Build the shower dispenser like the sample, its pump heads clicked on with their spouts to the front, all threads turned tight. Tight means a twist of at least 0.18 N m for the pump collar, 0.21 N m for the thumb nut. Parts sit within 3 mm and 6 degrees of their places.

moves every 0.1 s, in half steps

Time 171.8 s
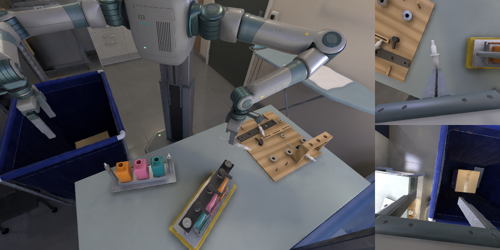C548 R350644373500600500454500589128e311567447 L555671369505600497450500413004e623566401

L499612502
L501614503e468540450
L501608504e469538452
L499594502e471538459
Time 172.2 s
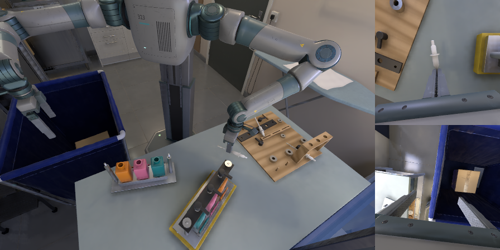C548 R350644372500600500454500589128e311566447 L555689369505600497450500413004e619573394

L499570502
L499548504
L499526504
L501512504500500500514
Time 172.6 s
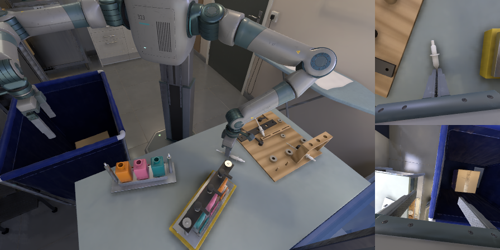C548 R350644372500600500454500589128e311567447 L555696369505600497450500413004e616577391

hold
hold
hold
hold
hold
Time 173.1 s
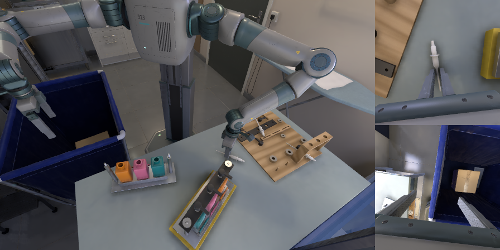C548 R350644373500600500454500589128e311567447 L555697369505600497450500413018e616577390

L502474501501500503500
L507450498504500508500
L517442493512500521500
L529450488520500534519
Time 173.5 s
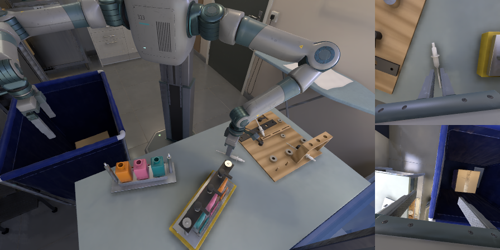C548 R350644372500600500454500589128e311567447 L556692369502600499450500413018e619574394

L535464482527500547500
L538474479527500551500
L538482475527498553500
L538488475527498553500
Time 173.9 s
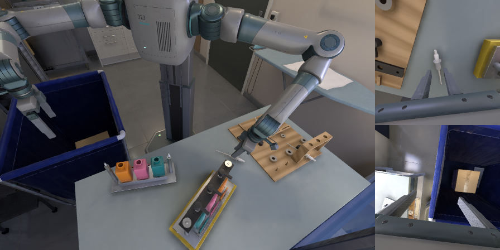C548 R350644373500600500454500589128e311567447 L563687366474595517450502413037e624568403

L538490475527498553500
L535490476526500550500
L528490478521500545500
L520492483515500537500
